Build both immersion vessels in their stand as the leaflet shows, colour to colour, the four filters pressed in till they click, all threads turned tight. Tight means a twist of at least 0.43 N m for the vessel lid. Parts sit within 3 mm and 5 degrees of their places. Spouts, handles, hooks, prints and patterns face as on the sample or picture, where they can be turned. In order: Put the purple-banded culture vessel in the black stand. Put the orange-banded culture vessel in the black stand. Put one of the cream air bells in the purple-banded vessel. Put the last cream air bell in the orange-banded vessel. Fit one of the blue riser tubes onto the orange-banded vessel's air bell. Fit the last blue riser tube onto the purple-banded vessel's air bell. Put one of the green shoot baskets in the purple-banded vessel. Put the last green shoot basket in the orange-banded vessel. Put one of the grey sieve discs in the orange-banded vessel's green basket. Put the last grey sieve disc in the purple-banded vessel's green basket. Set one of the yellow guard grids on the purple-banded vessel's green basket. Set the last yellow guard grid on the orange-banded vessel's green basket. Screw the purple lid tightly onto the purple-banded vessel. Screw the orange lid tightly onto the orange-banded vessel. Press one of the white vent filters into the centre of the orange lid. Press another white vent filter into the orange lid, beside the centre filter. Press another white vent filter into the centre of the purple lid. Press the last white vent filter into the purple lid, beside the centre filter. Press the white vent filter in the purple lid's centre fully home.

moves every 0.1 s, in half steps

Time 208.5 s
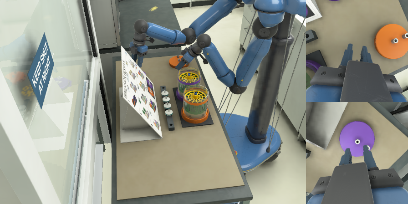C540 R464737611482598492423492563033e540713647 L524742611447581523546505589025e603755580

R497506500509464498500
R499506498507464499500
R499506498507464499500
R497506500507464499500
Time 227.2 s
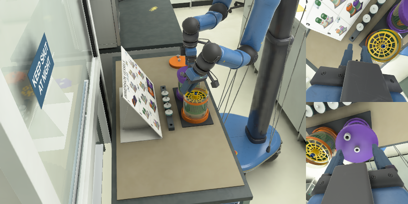C540 R534714563500600501486500599077e577670628 L524706509460590516579524556025e598689550

R501500502500402500500
R501500502500402500500
R500500500500402500500
R500498500500402500500
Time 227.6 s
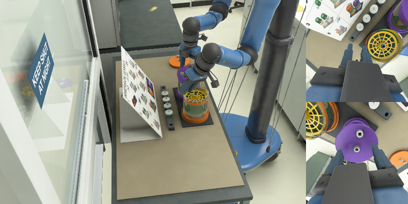C540 R534714563500600500422500562077e577670629 L524706509460590516579524556025e598689550

R500498500500402500500
R500500500500402500500
R500500500500404500500
R501500502500418500500
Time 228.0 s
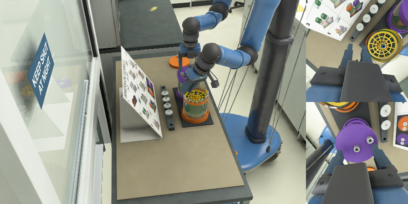C540 R534714563500600500400500492077e577670629 L524706509460590517579524556025e598689550

R500500500500434500500
R492500493500450500500
R482498487500460500500
R479500486500466500500
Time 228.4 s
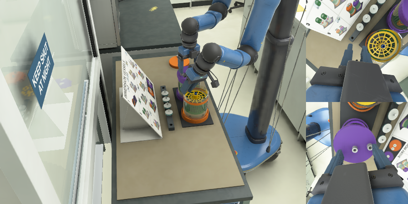C540 R532714562500600500412500452077e576669627 L524706509460590516579524556025e598689550

R483500488500474500500
R492500493500486500500
R498498497
hold
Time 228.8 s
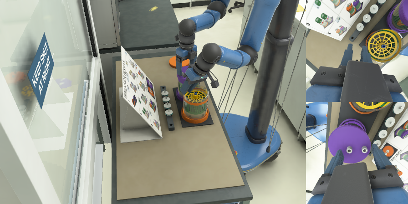C540 R529714560500600500419500441077e574666626 L524706509460590517579524556025e598689550

R501498502500500500500
hold
R500500500500506500500
R498500501500512500500
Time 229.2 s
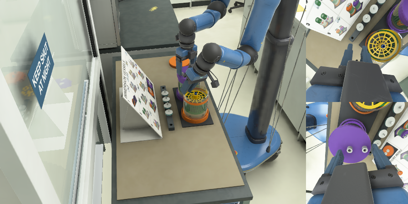C540 R530714560500600500418500443077e574666626 L524706509460590516579524556025e598689550

R500500503500520500500
R500502503500524500500
R500510503500518500500
R500516503500508500500
